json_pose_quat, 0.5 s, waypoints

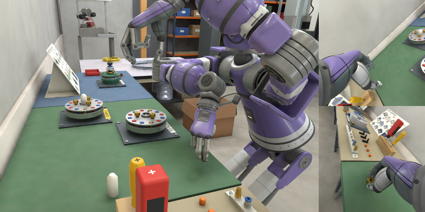R 374 229 47, 0 0 -100, 65 76 0, 14, tips 15 31 124, 24 61 125, 6 59 125, -10 40 61. L 555 204 342, 0 0 -100, -98 19 0, 44, tips 15 -17 124, 24 -77 126, 6 -76 125, -10 -40 66. Base. Camera 702 799 436, -28 -90 -34, -96 29 2
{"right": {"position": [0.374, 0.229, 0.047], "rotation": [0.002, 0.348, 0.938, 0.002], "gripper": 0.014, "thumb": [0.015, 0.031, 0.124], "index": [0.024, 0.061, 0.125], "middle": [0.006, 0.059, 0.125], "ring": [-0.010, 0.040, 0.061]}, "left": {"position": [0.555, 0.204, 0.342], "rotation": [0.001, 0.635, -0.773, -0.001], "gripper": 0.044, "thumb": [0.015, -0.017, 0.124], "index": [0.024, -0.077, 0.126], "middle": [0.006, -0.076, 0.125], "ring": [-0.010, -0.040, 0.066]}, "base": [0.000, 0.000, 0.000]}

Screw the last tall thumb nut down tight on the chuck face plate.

{"right": {"position": [0.407, 0.110, 0.081], "rotation": [0.000, 0.374, 0.928, -0.004], "gripper": 0.000, "thumb": [0.017, 0.047, 0.119], "index": [0.022, 0.052, 0.122], "middle": [0.006, 0.052, 0.122], "ring": [-0.010, 0.041, 0.057]}, "left": {"position": [0.556, 0.203, 0.342], "rotation": [0.001, 0.635, -0.773, -0.002]}}
